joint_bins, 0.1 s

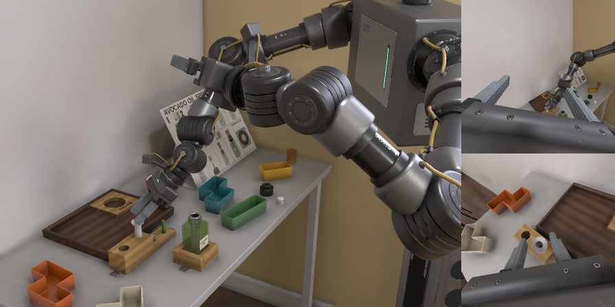R joints 74 16 -124 72 -12 -35 -55, 695 -132 879, 70 15 -70, 20 -98 0, 45. L joints 51 59 -18 111 -48 27 -123, 538 248 1374, 35 -93 -7, -86 -29 -41, 110. Torso joints 874. Camera 624 1218 1646, -12 -91 -40, -99 13 1

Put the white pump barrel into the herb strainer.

127 128 128 126 129 129 127 98 128 128 128 128 128 128 128 255 128
